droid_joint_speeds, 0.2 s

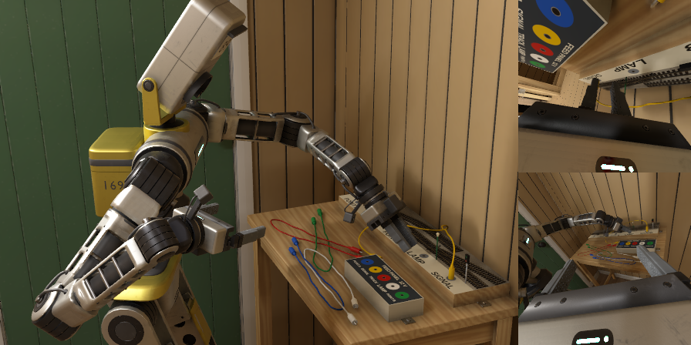R joints -40 30 77 141 -42 80 -37, 223 -280 279, 55 82 -18, 81 -57 -14, 110. L joints 77 29 -89 90 -129 46 -140, 590 25 85, 59 -39 -71, 55 83 0, 23. Torso joints 433. Base. Camera 392 -1588 872, -9 93 -35, 100 8 -3

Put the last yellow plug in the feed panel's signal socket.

[0.00, 0.00, 0.00, 0.00, 0.00, 0.00, 0.00, 0.00, -0.01, 0.88, -0.14, 0.68, 0.61, -0.43, -0.93, 0.79, 0.000, 0.000, 0.000, 0.00]
